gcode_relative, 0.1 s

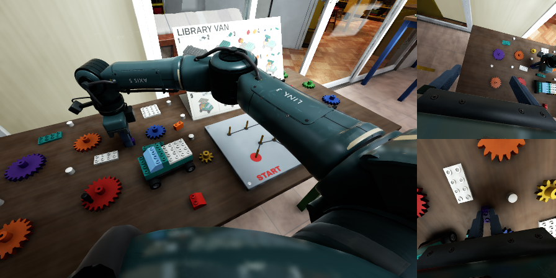R 537 32 18, 1 0 -100, 99 -10 1, 14. L 369 401 340, 56 1 -83, 0 -100 -1, 110. Base. Head -26 46. Camera 102 -35 398, 63 -30 -72, -44 -90 0

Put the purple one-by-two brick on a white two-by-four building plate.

T1 G91 G1 X-0.2 Y0.1 Z9.9 A0.0 B0.0 C0.0 S6.8
